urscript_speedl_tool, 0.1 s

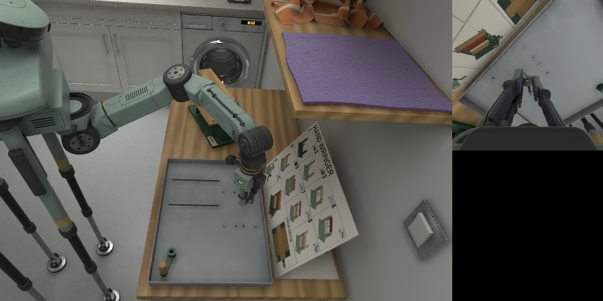R 112 773 556, 1 100 -1, -66 0 -75, 16. Base. Camera 890, 5 71 70, 100 -7 0

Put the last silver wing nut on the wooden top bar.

speedl(in_tool([-0.166, -0.152, -0.081, -0.01, -0.01, -1.04]), a=5)
rq_move(254)
set_base([0.000, 0.000, 0.00])
